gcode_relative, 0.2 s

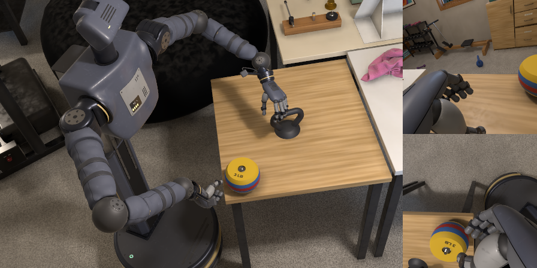R 417 -66 200, 18 91 -37, -3 -37 -93, 34, tips 15 22 124, 21 71 125, 4 71 125, -13 72 122, -28 74 109. L 449 343 159, 0 -41 -91, -88 43 -19, 58, tips 15 -10 124, 21 -83 125, 4 -84 125, -12 -84 122, -27 -85 109. Base. Camera 975 -871 1640, -38 53 -76, 89 44 -14

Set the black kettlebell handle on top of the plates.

T2 G91 G1 X10.6 Y38.3 Z3.1 A4.8 B-8.0 C-12.1 S58.2
